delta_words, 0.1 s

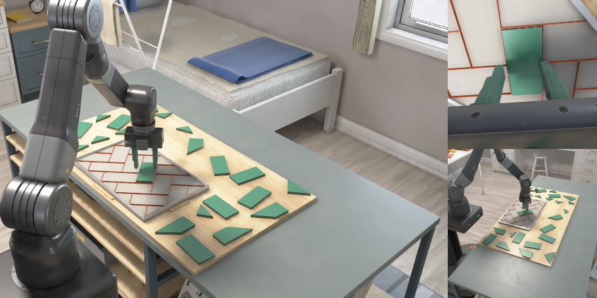R -211 911 1393, 0 100 0, 100 0 -3, 47. Base. Camera 970, 2 52 85, 100 -3 0

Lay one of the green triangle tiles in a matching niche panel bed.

R left 24 up 12 away 13 ccw 4 close 1
